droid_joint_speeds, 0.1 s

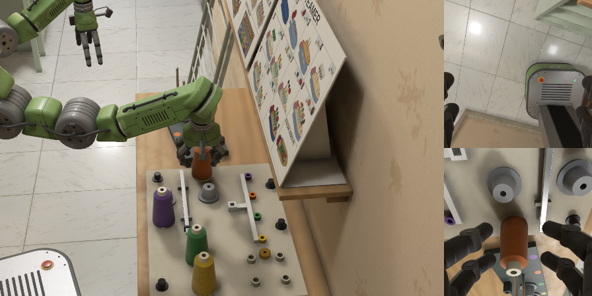R joints 26 18 52 44 88 -156 -113, 568 -350 130, 9 31 -95, -96 30 1, 50, tips 18 -33 147, 18 33 147, -18 33 147, -18 -33 146. L joints 18 -33 95 55 70 -160 142, 427 309 127, 0 0 -100, 0 -100 0, 126, tips 18 74 147, 18 -74 147, -18 -74 147, -18 74 147. Torso joints 735. Base. Camera 123 -1537 1144, 31 73 -61, 92 -38 1

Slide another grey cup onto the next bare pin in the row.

[0.14, 0.68, -0.90, -0.09, -0.21, 0.15, -0.86, 0.60, 0.000, 0.000, 0.000, 0.000, 0.000, 0.000, 0.000, 0.000, 0.000, 0.000, 0.000, 0.000, 0.00, 0.00, 0.00, 0.00, 0.00, 0.00, 0.00, 0.00, 0.000, 0.000, 0.000, 0.000, 0.000, 0.000, 0.000, 0.000, 0.000, 0.000, 0.000, 0.000, 0.000, 0.000, 0.000, 0.00]
